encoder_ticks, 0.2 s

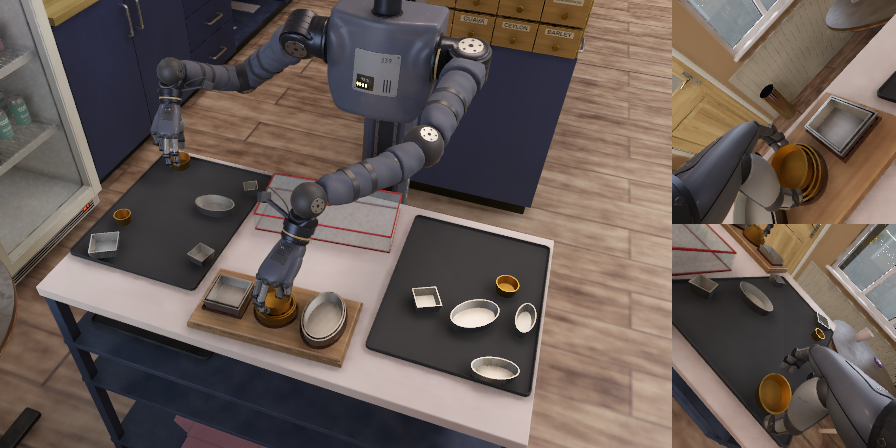R joints -24 42 49 117 71 -86 -24, 351 -492 46, 0 0 -100, 96 26 0, 70, tips 15 5 125, 24 89 125, 6 89 125, -10 40 66, -21 39 60. L joints 80 -3 -74 35 55 -57 26, 753 -24 73, 0 0 -100, -97 26 0, 64, tips 14 -7 124, 24 -86 126, 6 -86 126, -10 -43 56, -22 -42 51. Torso joints 638. Base. Camera 1499 353 1039, -70 -23 -68, -33 94 2
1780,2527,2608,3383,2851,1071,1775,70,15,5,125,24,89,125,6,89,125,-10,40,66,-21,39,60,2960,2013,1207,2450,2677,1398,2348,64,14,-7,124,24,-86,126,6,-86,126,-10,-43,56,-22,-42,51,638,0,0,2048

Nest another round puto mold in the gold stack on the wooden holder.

1776,2515,2599,3378,2842,1084,1762,69,15,6,125,24,87,125,6,87,125,-10,40,67,-21,39,59,2961,2013,1177,2442,2699,1416,2352,49,15,-18,124,24,-81,126,6,-79,125,-11,-43,56,-22,-42,51,638,0,0,2048
